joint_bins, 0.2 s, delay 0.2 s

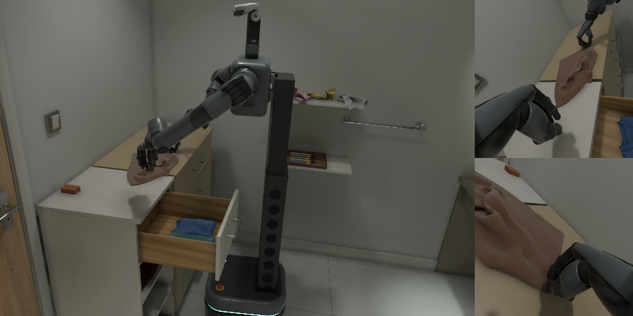R joints 44 59 -95 116 1 -55 97, 458 -109 971, 0 0 -100, 99 17 0, 2, tips 17 38 123, 24 57 125, 6 56 124, -13 51 121. L joints -22 99 -16 104 -41 30 104, 427 381 1093, 0 0 -100, -71 70 0, 6, tips 17 -36 124, 25 -58 125, 6 -58 124, -14 -58 121. Torso joints 886. Base. Camera -31 1776 1735, 6 -92 -38, -99 -9 5

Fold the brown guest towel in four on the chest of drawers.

126 131 129 129 125 130 129 7 128 128 128 128 128 128 128 128 128 128 128 128 127 128 129 128 128 128 128 16 128 128 128 128 128 128 128 128 128 128 128 128 128 128 128 128
